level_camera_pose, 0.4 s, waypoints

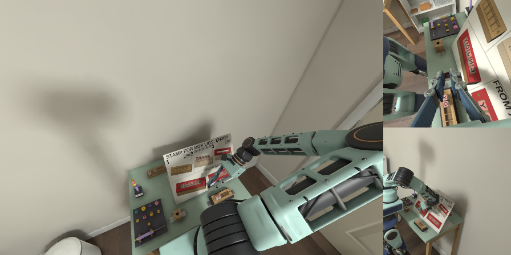R 102 640 319, -62 74 -27, -40 -1 92, 14. Camera 786, 0 63 77, 100 0 0
R525660330438574473460499592014

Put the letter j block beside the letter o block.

R545673330439575474461500592009
